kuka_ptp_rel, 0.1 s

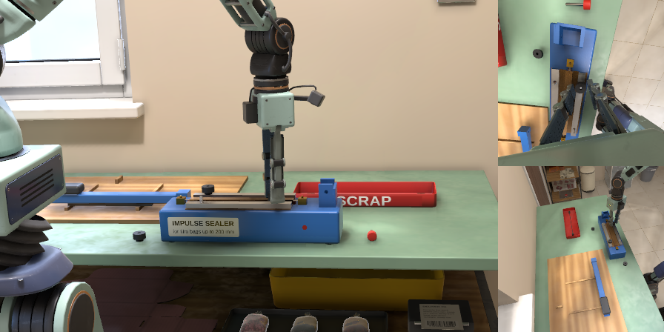R joints 67 45 22 98 -23 42 -146, 355 -401 103, 0 1 -100, -93 -38 -1, 30. Torso joints 417. Base. Camera -1110 -613 504, 96 17 -23, 16 -99 -5

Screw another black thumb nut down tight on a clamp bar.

PTP_REL {A1 0.03, A2 0.12, A3 0.11, A4 -0.06, A5 -0.27, A6 0.08, A7 -0.78}
GRIP(12.4)
